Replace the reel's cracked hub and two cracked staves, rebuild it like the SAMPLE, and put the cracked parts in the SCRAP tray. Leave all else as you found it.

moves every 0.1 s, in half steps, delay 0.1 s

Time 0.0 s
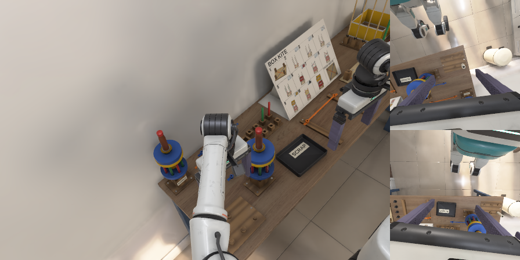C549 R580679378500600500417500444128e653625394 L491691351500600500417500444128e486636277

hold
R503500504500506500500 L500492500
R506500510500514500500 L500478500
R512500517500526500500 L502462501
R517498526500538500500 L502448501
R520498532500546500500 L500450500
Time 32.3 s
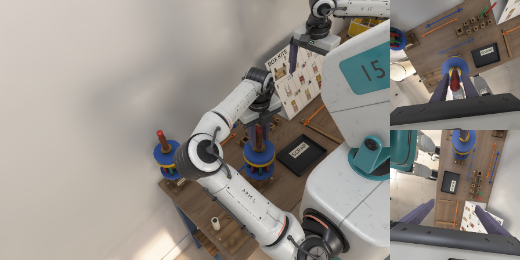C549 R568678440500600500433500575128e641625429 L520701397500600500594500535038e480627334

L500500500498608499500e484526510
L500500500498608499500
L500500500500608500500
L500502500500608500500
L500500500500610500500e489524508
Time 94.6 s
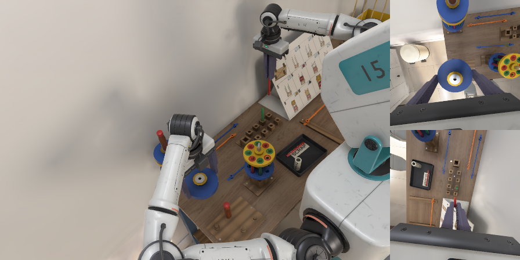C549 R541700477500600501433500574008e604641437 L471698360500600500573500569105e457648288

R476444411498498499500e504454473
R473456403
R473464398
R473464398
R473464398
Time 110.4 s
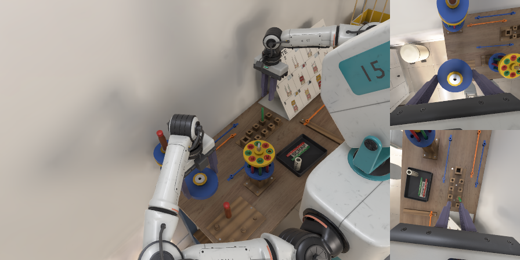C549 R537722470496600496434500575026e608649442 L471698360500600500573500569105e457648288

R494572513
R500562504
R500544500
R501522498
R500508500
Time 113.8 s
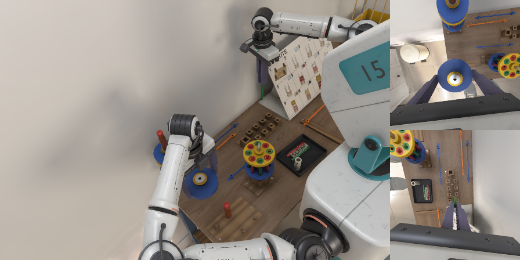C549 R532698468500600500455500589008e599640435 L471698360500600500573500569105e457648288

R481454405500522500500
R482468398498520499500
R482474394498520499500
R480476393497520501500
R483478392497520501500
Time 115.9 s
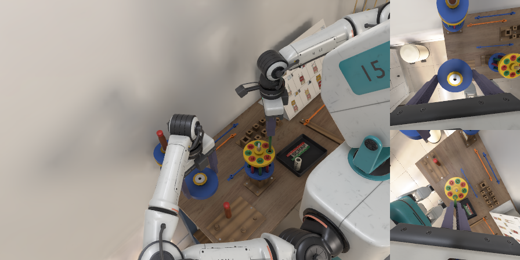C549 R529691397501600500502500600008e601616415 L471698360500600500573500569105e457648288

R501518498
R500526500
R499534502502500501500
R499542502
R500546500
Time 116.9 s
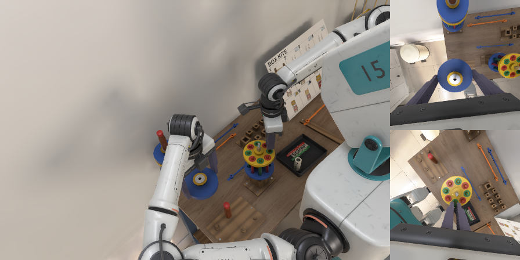C549 R529710397500600500502500600008e597620418 L471698360500600500573500569105e457648288

R500520500
R500516500
R500514500
R500508500
hold
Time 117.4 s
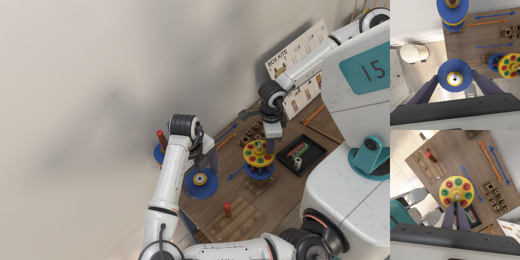C549 R529716397500600500502500600008e596622419 L471698360500600500573500569105e457648288

hold
R500500500500500500510
R500500500500500500507
hold
hold
R500496500
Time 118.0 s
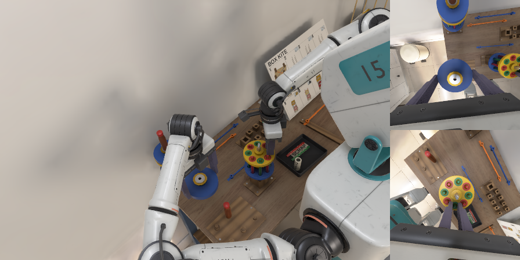C549 R529716397500600500502500600015e595622419 L471698360500600500573500569105e457648288

R500482500
R500462500 L504498502
R500436500 L514498511
R506418505500500500540 L529498523e504480524
R526426528500500500540 L551498538e508470544
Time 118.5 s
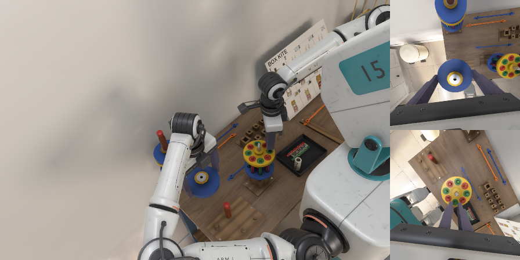C549 R529705397499600500502500600015e598620418 L473698361500600500573500569105e457647289

R547450554500500500540 L569494551e511468561
R564476571500500500540e574500527 L580494560e515466574
R572492577501500498540e579506529 L582494564e522466579
R571498578501500498540e579514529 L583494562e527468582
R571498578501500498540e577520528 L583494562e534470581
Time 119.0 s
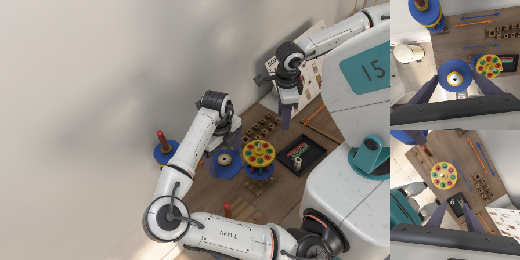C549 R545696415499600500502500600055e620619425 L495697378500600499573501569105e463636311

R573498579501500498540e577522524 L582494564
R573498579500500500540e575524518 L582494564
R566498574500500500540 L578496560
R561498567501500498534 L567500550
R545498550 L545518535
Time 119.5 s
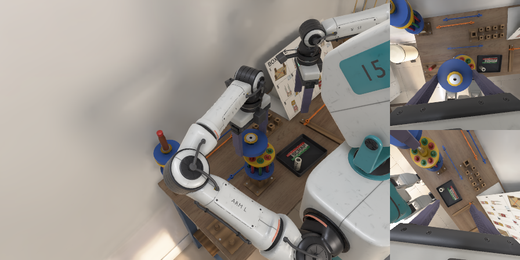C549 R563695434499600500502500600095e637625430 L515696393500600499573501569105e473631328

R529498532 L526536519
R514500513 L510540507
R505500504 L502536501
R500500500 L498530499
L498522499
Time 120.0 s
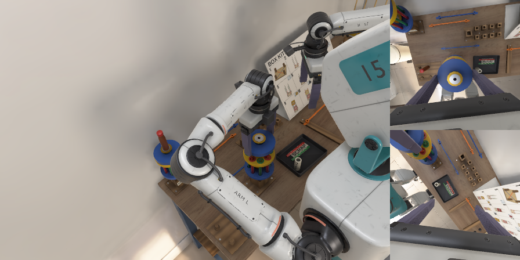C549 R568695440499600500502500600128e643628431 L520705397500600500573500569105e475634336

L500512500
hold
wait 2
L500500500
L499502502
L499506502
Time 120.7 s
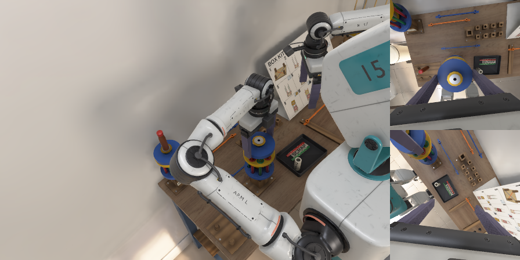C549 R568695440500600500502500600128e643628431 L520707397500600500573500569105e475634336

L500508500
L500508500
L500508500
L500510500
L500512500
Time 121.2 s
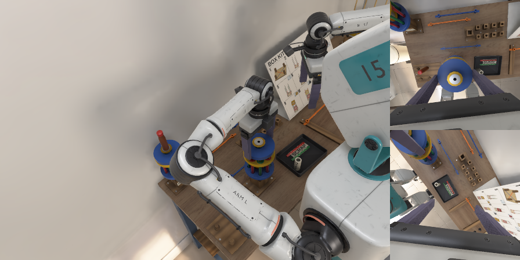C549 R568695440500600500502500600128e643628431 L520709397500600500573500569105e475635337

L500512500
L500510500
L500510500
L500510500
L500510500
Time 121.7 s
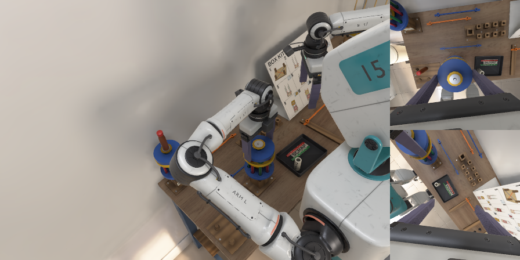C549 R568695440500600501502500600128e643628431 L520712397500600500573500569105e474637337

L500510500
L500510500
L500510500
L500508500
hold
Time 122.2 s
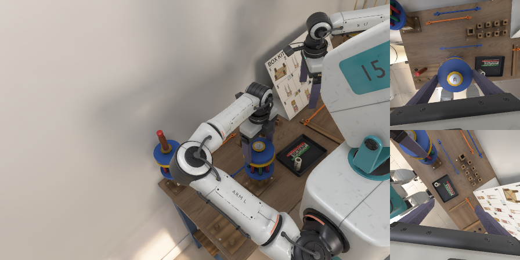C549 R568695440500600500502500600128e643628431 L520715397500600500573500569105e474638338

hold
hold
L500500500500500500523
hold
hold
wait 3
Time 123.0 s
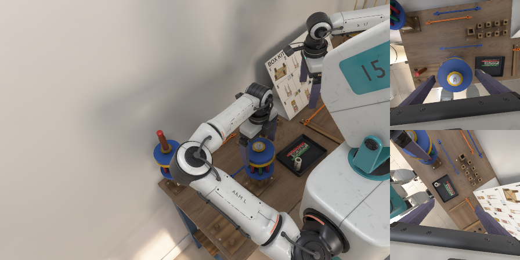C549 R568695440500600500502500600128e643628431 L520715397500600500573500569128e474638338

L500492500500496500500
L500476500500490500500
L501454498500484500500
L500432500500474500500
L494426495500468500460e515460478
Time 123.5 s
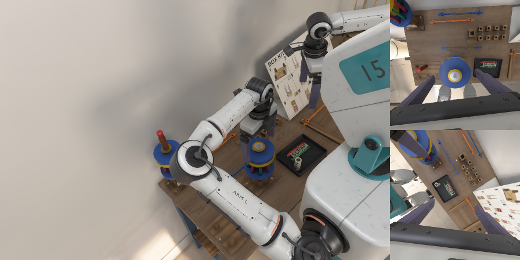C549 R568695440500600500502500600128e643628431 L520708397500600500566500575128e475636337

L485434481500466500460
L468456465500464500460
L450484447498464499500
L437504437498464499460
L435510433499464502460
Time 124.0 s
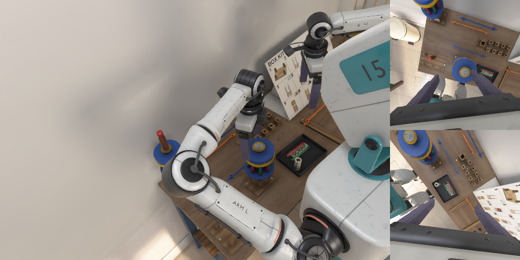C549 R568695440500600500502500600128e643628431 L511696388500600500537500593090e473629326

L438516435499464502460
L443524439497464501460
L446540445498464499479
L455554452500464500500e479526441
L461566457499464502500
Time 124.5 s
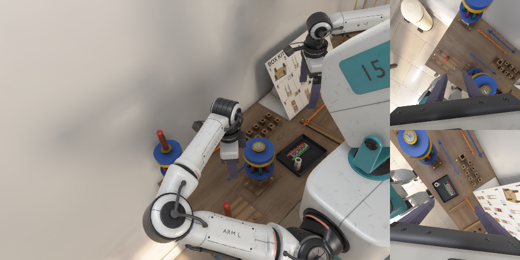C549 R568695440500600500502500600128e643628431 L495704371501600500503500600048e463634305

L465572463499464502500
L471580468498464499500
L476584475500464500500
L484584483499466502500
L493582492499468502500e491520509
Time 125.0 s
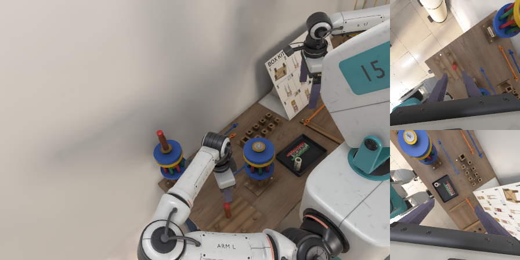C549 R568695440500600500502500600128e643628431 L487725362500600500469500595046e458643295

L496568498500474500500e495514515
L500548500500482500500e492520512
L500528500500490500500e493518505
Le497508501
hold
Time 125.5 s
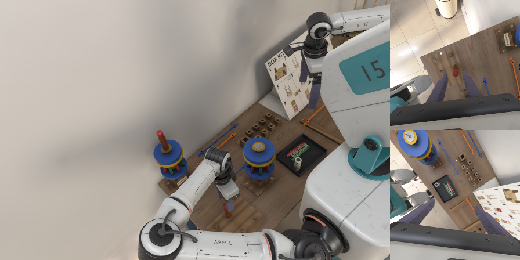C549 R568695440500600501502499600128e643628431 L486739362500600499452501588046e456649297

hold
L500518500502500501500
L499538502e492526507
L497554501e489538513
L497562501e490538515
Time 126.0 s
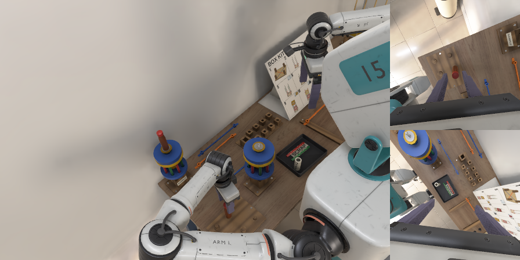C549 R568695440500600501502499600128e643628431 L486745362500600500452500588046e455651298

L500562500e489542513
L500554500e491544509
L499538502
L500522500
L500508500
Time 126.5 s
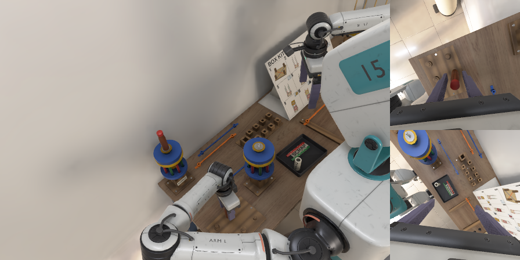C549 R568695440500600501502499600128e643628431 L486758362500600500452500588046e453662301

hold
hold
L500500500500500500460
L500500500500500500460
L500500500500500500460
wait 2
L500500500500500500473
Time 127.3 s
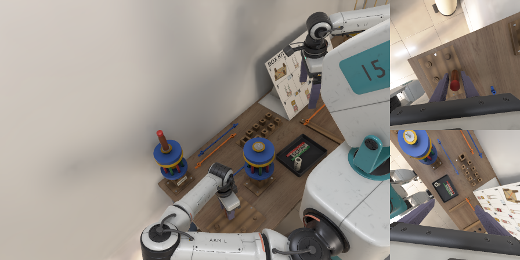C549 R568695440500600500502500600128e643628431 L486759362500600500452500588028e453662301

hold
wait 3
L500486500
L500468500
L500448500
L500430500
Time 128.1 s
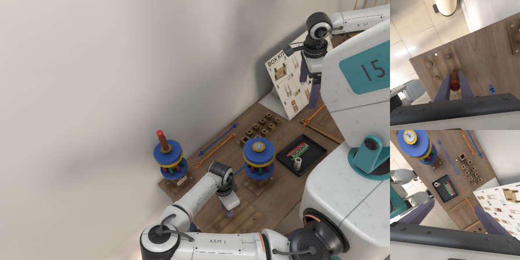C549 R568695440500600500502500600128e643628431 L486756362500600500452500588024e453661300

L500410500
L502396501
L505390504e514454489
L509392509e515452501
L520394518e516450517
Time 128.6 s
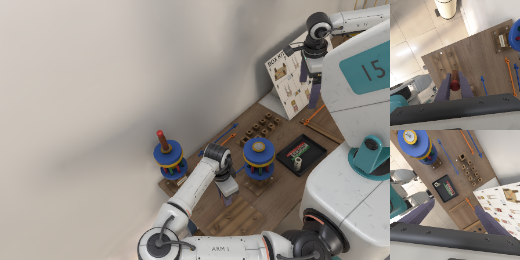C549 R568695440500600500502500600128e643628431 L486731363500600501452499588024e455652295

L526398528
L535402539
L543408545
L550418553
L556428558
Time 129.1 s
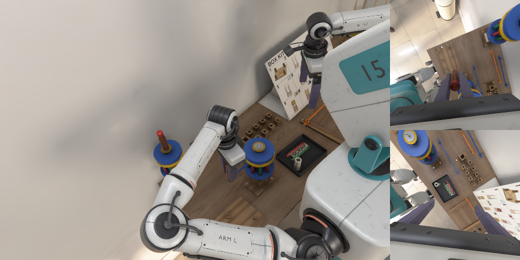C549 R568695440500600501502499600128e643628431 L494703371500600500452500588024e461638304

L563448568
L569468573e552462581
L569486573
L564496566
L547508549
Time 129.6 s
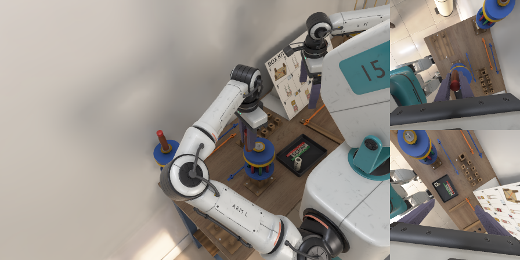C549 R568695440500600501502499600128e643628431 L512691389500600499452500588024e474627325

L529518532
L513528515
L504528506
L502518501
hold
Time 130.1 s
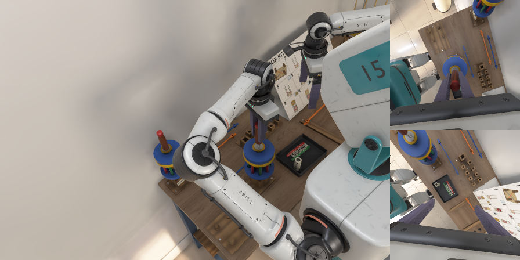C549 R568695440500600501502499600128e643628431 L519696397500600500452500588024e479628334

L498500499
hold
hold
L500504500
L500508500
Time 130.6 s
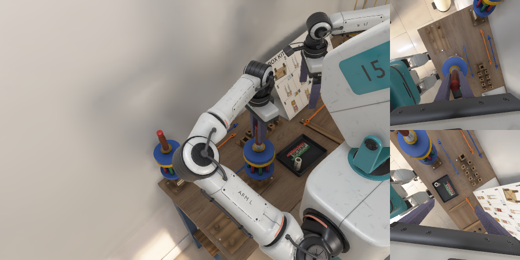C549 R568695440500600500502500600128e643628431 L519696397500600500452500588024e478628334

L500510500
L500510500
L500510500
L500512500
L498512499
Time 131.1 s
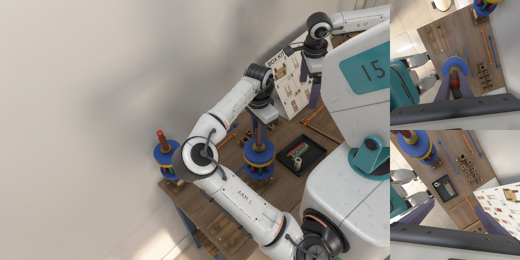C549 R568695440500600500502500600128e643628431 L519699397500600500452500588024e478629334

L498510499
L500506500
hold
hold
L500504500500522500500
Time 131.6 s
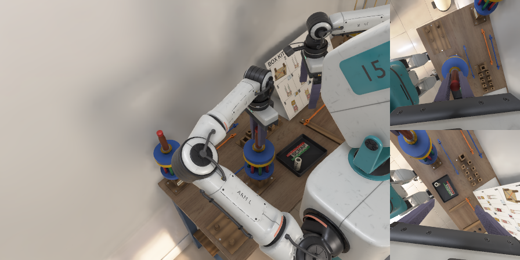C549 R568695440500600501502499600128e643628431 L519700397500600500452500588024e477630335

L500504500500550500500
L500504500500576500500
L500504500500596500500
L500504500500606500500
L500504500500608500500
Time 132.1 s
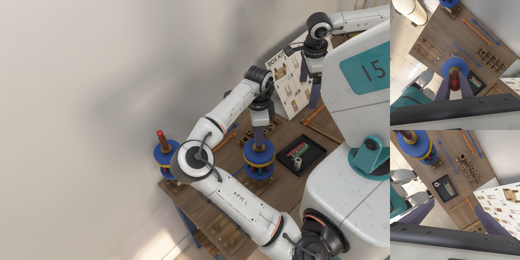C549 R568695440500600501502499600128e643628431 L519700397500600500513500599024e475634336

L500504500500608500500
L500504500497608501500
L500504500497608501500e495522511
L498504499500608500500
L498504499500608500500
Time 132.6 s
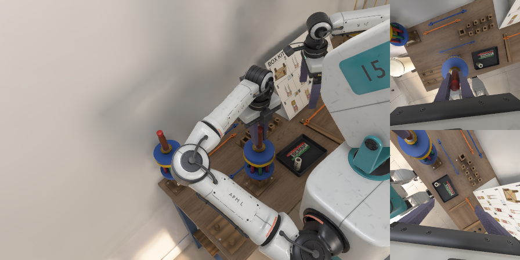C549 R568695440500600500502500600128e643628431 L520701397500600500594500533024e472642339

L498504499499608502500
L500504500499608502500
L498504499499608502500
L498504499499608502500
L497504501499608502500e501510507
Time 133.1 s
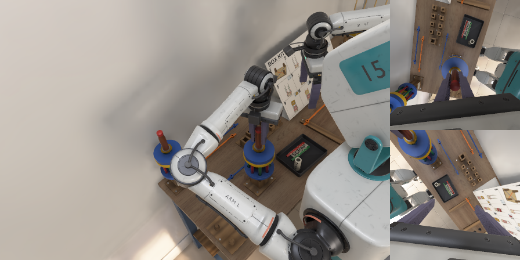C549 R568695440500600501502499600128e643628431 L520701397500600501584500446024e471648341

L497504501499608502500e503492499
L498504499499608502500
L498504499499608502500e500508504
L497504501499608502500e503494499
L497504501499608502500
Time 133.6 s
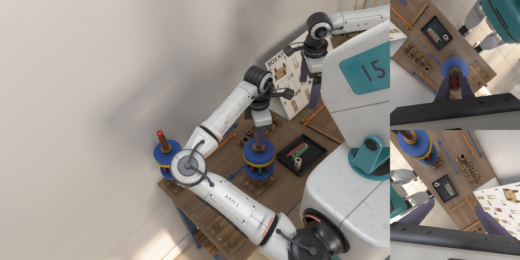C549 R568695440500600500502500600128e643628431 L520701397501600500490500401024e471649342

L498504499501608503500e499506502
L498504499501608503500e501494498
L497504501499606502500
L497504501499606502500e500498500
L497504501500608500500e501494498
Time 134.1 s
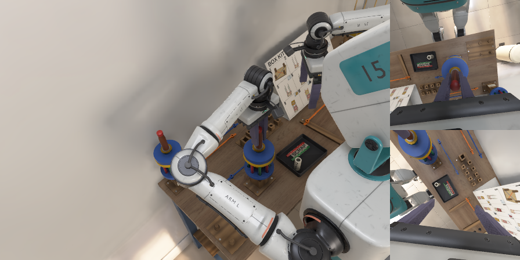C549 R568695440500600501502499600128e643628431 L520701397500600500416500446024e471649342

L497504501502608501500
L499504502502600501514
L499504502499564502500
hold
L500504500502504501500
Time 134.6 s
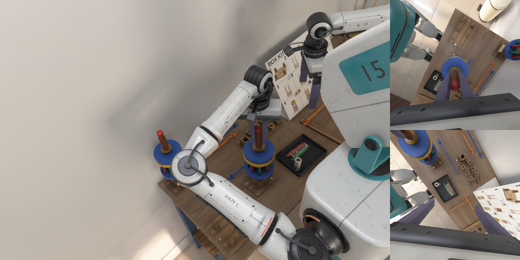C549 R568695440500600501502499600128e643628431 L519701397500600499402500521024e471651343

hold
hold
L500500500500494500500
L500500500500456500500e503484495
L498500499500414500500
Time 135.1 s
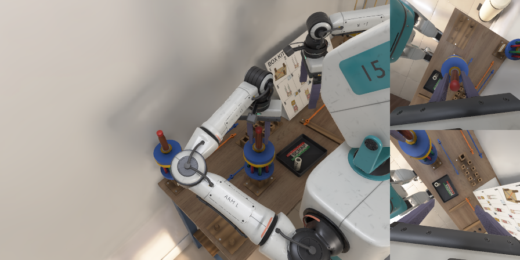C549 R568695440500600500502500600128e643628431 L519701397500600500400500508038e471650342

L499498502500396500500
L500500500500394500500
L500500500502394501500
L500500500502392501500e505474489
L500500500500392500500
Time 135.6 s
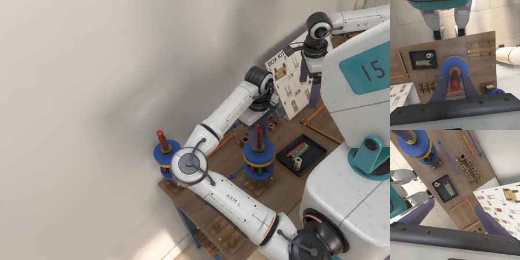C549 R568695440500600500502500600128e643628431 L519701397499600500439500420038e472644340

L500500500500394500500
L500500500501394498500e507474490
L500500500502392501500
L500500500502392501500
L500500500500394500500
